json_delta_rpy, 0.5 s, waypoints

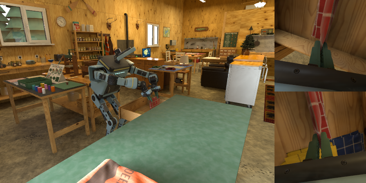R 605 5 783, 33 34 -88, 94 0 35, 6. L 606 133 783, 35 -8 -94, -94 0 -35, 3. Base. Camera 1484 -1356 1374, -59 75 -29, 79 61 -2

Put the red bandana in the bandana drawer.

{"right": {"position": {"x": -29.2, "y": 0.5, "z": -23.0}, "rotation": {"roll": 0.1, "pitch": 4.9, "yaw": -0.1}, "grip": 0.06}, "left": {"position": {"x": -28.4, "y": 1.1, "z": -22.5}, "rotation": {"roll": -0.4, "pitch": 4.7, "yaw": 0.0}, "grip": 0.01}, "base": {"forward": 0.0, "left": -0.1, "turn_left": 0.0}}
